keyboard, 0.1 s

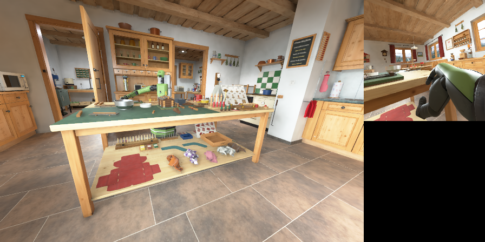R -877 244 1867, 50 54 -68, -43 -52 -74, 21, tips 17 22 106, 17 72 107, 6 43 74, -10 41 66. Base. Camera 988, 1 27 96, 100 -2 0

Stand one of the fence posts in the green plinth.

> a7 f21 w7 i2 e3 l2
